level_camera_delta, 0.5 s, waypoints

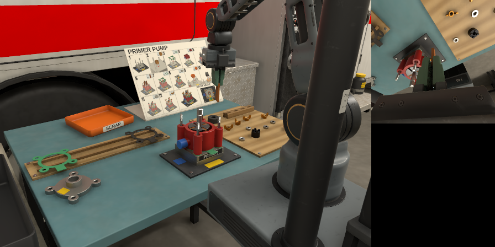R 106 265 977, 0 100 1, 97 0 23, 5. Base. Camera 466, 0 39 92, 100 -1 0

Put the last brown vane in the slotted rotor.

R440500412500454500495 B500500500
